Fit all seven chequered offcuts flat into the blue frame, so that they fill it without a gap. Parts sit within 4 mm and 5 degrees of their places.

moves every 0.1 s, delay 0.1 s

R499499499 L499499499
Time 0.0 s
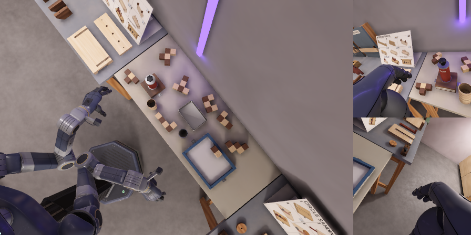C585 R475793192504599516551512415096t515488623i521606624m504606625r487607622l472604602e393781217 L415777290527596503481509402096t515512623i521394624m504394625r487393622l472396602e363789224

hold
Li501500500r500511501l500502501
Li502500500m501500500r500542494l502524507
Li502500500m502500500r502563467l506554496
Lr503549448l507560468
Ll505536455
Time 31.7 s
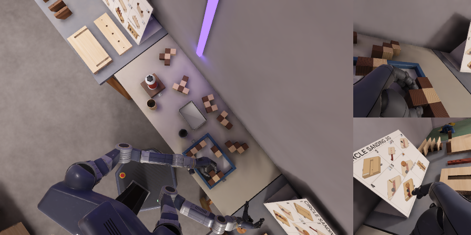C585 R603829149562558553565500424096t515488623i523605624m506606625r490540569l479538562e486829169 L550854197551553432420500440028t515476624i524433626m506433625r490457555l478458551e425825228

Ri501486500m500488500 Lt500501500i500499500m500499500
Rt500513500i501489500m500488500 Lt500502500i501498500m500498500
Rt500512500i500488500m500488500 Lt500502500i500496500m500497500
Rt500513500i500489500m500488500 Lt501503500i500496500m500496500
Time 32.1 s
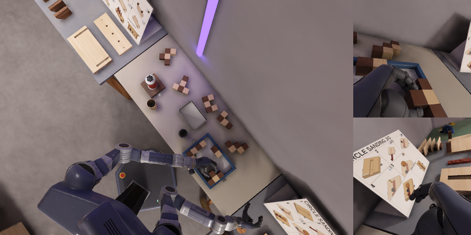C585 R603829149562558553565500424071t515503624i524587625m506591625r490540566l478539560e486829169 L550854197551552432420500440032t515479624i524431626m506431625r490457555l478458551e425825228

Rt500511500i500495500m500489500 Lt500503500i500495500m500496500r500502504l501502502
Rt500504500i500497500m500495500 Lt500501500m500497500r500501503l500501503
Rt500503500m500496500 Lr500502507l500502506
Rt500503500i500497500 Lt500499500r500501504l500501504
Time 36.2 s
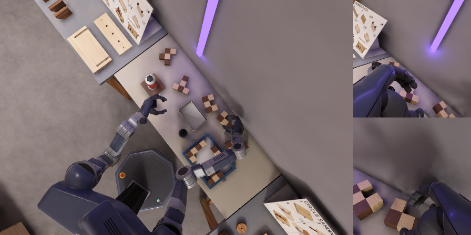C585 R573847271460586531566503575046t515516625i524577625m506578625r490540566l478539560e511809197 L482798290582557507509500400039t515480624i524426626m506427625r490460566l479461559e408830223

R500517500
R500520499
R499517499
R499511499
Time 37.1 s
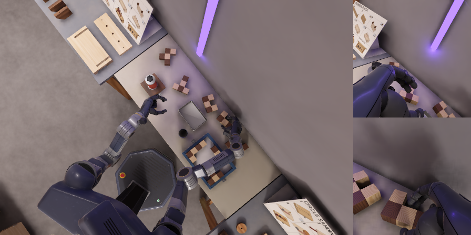C585 R574856271460586531566503575044t515517625i524576625m506577625r490540566l478539560e511810196 L482798290582557507509500400039t515480624i524426626m506427625r490460566l479461559e408830223

Ri500495500m500496500
Rt500505500i500496500m500496500
Rt500504500i500496500m500496500
Rt500505500i500496500m500496500
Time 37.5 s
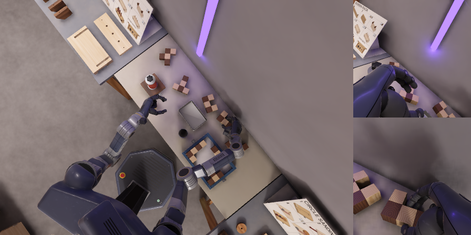C585 R574856271460586531566503575032t515523625i524570625m506571625r490540566l478539560e511810196 L482798290582557507509500400039t515480624i524426626m506427625r490460566l479461559e408830223

Rt500500499i500496500m500496500
Rt500504499i500499500m500499500
Rt501513497i499496499m500496499r500501498l500500498
Rt502521495i499493498m500494498r500500497l501500497
Rt502521495i499491498m500492497r500500497
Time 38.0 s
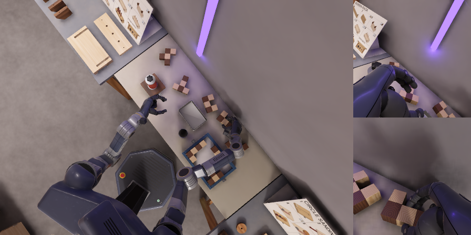C585 R574856271460586531566503575029t515525624i523569625m506570625r490540565l478539559e511810196 L482798290582557507509500400039t515480624i524426626m506427625r490460566l479461559e408830223

R499495500t502520494i499490497m500490496r500500497l501501497
R499490500r500500497
R500484500r500500497l500500498
R500481499i499490498m499491497r500500497l500500498
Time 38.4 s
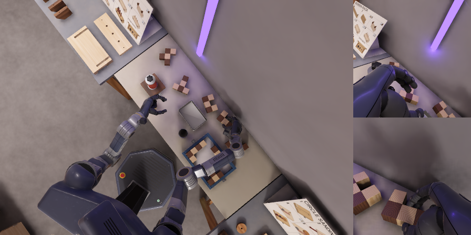C585 R574854272460586531566503575028t515526624i523569625m507569625r490540561l479540555e511810196 L482798290582557507509500400039t515480624i524426626m506427625r490460566l479461559e408830223

R499481499
R499484499r500501497l500501498
R500490499
hold
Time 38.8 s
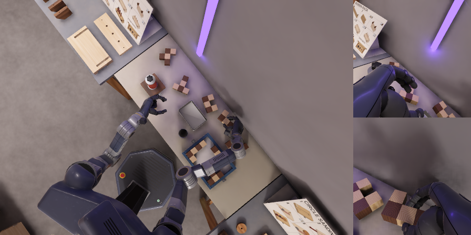C585 R574847272461586531566503575028t515526624i523569625m506569625r491541558l479541553e511809197 L482798290582557507509500400039t515480624i524426626m506427625r490460566l479461559e408830223

Rr499501499l500501499
hold
R499497498500501500500
R500489495500505500500r500501499l500500499e493500503
R501482490500510500500
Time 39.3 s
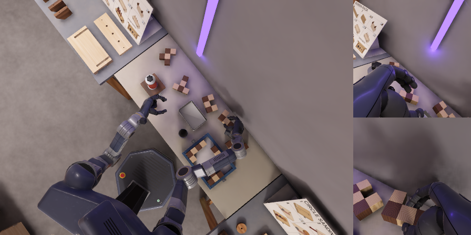C585 R574846271461586532567504574028t515526624i523569625m506569625r490542557l478542551e509809197 L482798290582557507509500400039t515480624i524426626m506427625r490460566l479461559e408830223

R502481483500518500500 L499499499
R504485476500525500500
R505490473500528500500
R505493472501530500500
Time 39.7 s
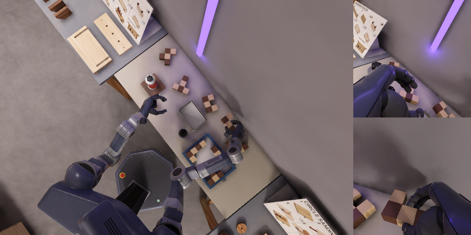C585 R576839263472586542586503550028t515526624i523569625m506569625r490542556l478542551e499815194 L482798290582557507509500400039t515480624i524426626m506427625r490460566l479461559e408830223

R505494471501530500500
R505494471500530500500
R505494471500530500500
R506494471500530500500e481501499
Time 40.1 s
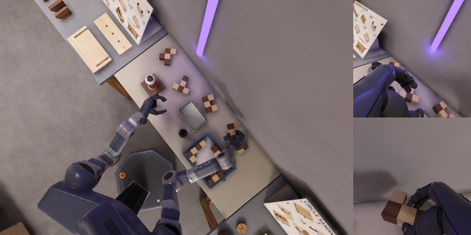C585 R579836252494586551600503508028t515526624i523569625m506569625r490542556l478542551e489820189 L482798290582557507509500400039t515480624i524426626m506427625r490460566l479461559e408830223

R506494470500530500500
R506494470500531500500
R506494470500531500500
R506494470500530500500
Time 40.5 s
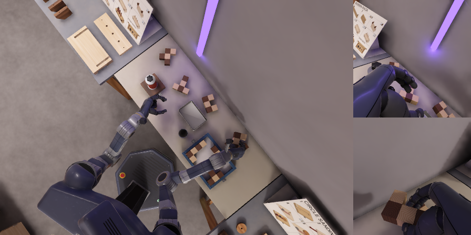C585 R583834239517585549593503463028t515526624i523569625m506569625r490542556l478542551e484819190 L482798290582557507509500400039t515480624i524426626m506427625r490460566l479461559e408830223

R507494469500530500500
R507493469500530500500
R508493468500531499500
R508493467499531499500
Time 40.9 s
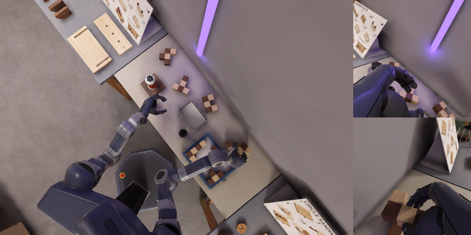C585 R587831225537585537567503426028t515526624i523569625m506569625r490542556l478542551e484816194 L482798290582557507509500400039t515480624i524426626m506427625r490460566l479461559e408830223

R509493466499530500500
R510492465500530500500
R510492463500530500500e519483518
R510491462500530499500e523482517
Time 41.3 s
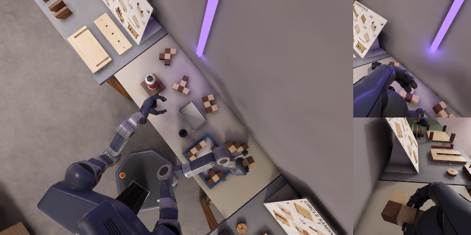C585 R592828209551585517527503404028t515526624i523569625m506569625r490542556l478542551e490810201 L482798290582557507509500400039t515480624i524426626m506427625r490460566l479461559e408830223

R511491460500530499500
R512491458499530500500
R514490455499530500500
R515489453500530499500
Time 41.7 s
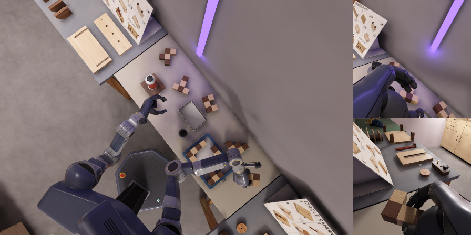C585 R597825193553584495487502401028t515526624i523569626m506569625r490542556l478542551e500804205 L482798290582557507509500400039t515480624i524426626m506427625r490460566l479461559e408830223

R515489451500529499500
R515489450500527500500
R515489449500524500500e544479490
R516489449500521499500e542479486
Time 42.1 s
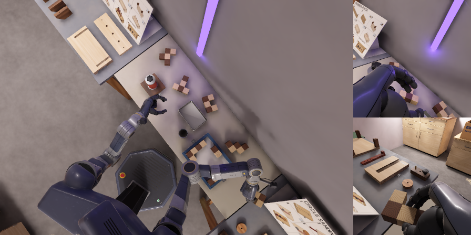C585 R604820168545584470442502418028t515526624i523569626m506569625r490542556l478542551e523794203 L482798290582557507509500400039t515480624i524426626m506427625r490460566l479461559e408830223

R515489449499518499500
R514489450499515500500
R513490455500511500500
R511491461500507499500
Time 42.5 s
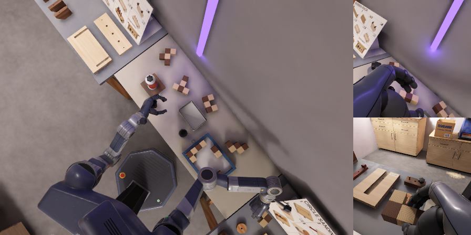C585 R611816146536584459423502436028t515526624i523569625m506569625r490542556l478542551e540787194 L483798290582557507509500400039t515480624i524426626m506427625r490460566l479461559e408830223

R508492470500504499500
R505494478
R502496489
R499498497
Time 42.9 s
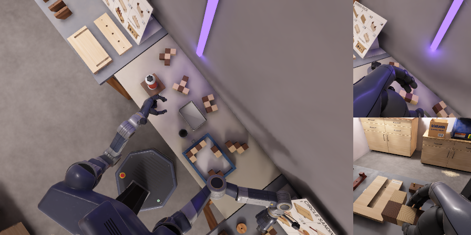C585 R615813134534584457420502440028t515526624i523569626m506569625r490542556l478542551e545785188 L483798290582557507509500400039t515480624i524426626m506427625r490460566l479461559e408830223

hold
Rt502519495i499489497r500501500
hold
hold
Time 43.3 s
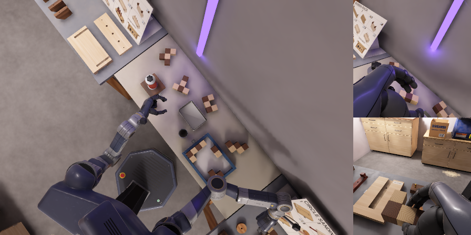C585 R615813134535584457420502440028t515526624i524569625m506569625r490543556l478542551e545785189 L483798290582557507509500400039t515480624i524426626m506427625r490460566l479461559e408830223

hold
R498498500
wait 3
B501502500
B504509500
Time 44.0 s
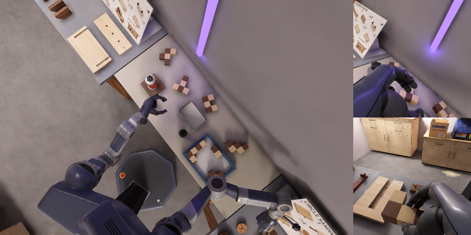C585 R615813134535584457420502440028t515526624i524569625m506569625r490543556l478542551e545785189 L483798290582557507509500400039t515480624i524426626m506427625r490460566l479461559e408830223

B509518500
B514527500
B518536500
B522544500
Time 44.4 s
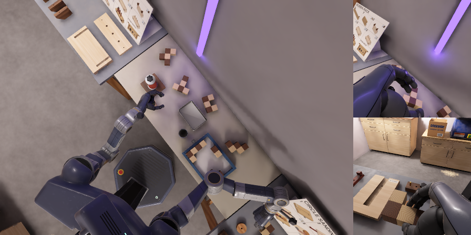C585 R609813145534584457420502440028t515526624i524569625m506569625r490543556l478542551e538785200 L477798301582557507509500400039t515480624i524426626m506427625r490460566l479461559e401830234

B525550500
B528554500
B529558499
B530560499
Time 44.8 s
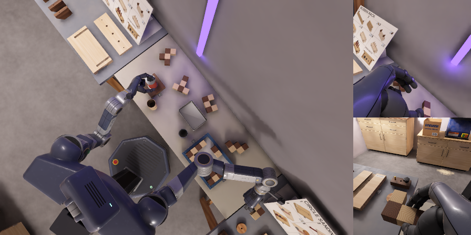C585 R596813168534584457420502440028t515526624i524569625m506569625r490543556l478542551e526785223 L464798324582557507509500400039t515480624i524426626m506427625r490460566l479461559e389830257

B530560500
B529558500
B527555500
B525551500
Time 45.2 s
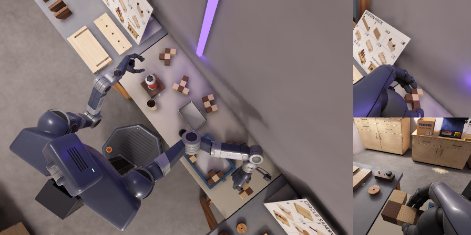C585 R584813190535583457420502440028t515526624i524569625m506569625r490543556l478542551e516785242 L452798346582557507509499400039t515480624i524426626m506427625r490460566l479461559e379830276

B523545500
B520538500
B515530500
B510521500
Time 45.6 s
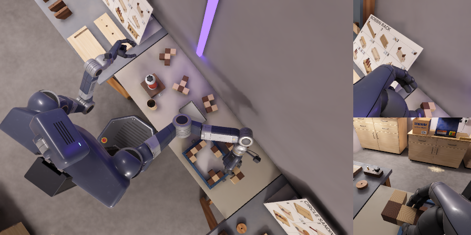C585 R573813210535583457420502440028t515526624i524569625m506569625r490543556l478542551e503785264 L441799366582557507509499400039t515480624i524426626m506427625r490460566l479461559e366830299

B506512500
hold
hold
hold
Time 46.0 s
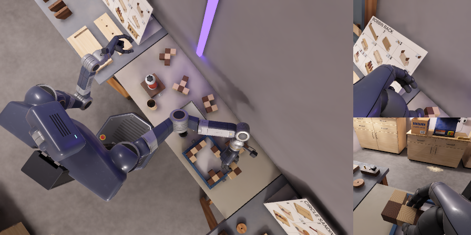C585 R572813213535583457420502440028t515526624i524569625m506569625r490543556l478542551e502785267 L440798368582557507509500400039t515480624i524426626m506427625r490460566l479461559e365830302

hold
hold
hold
hold
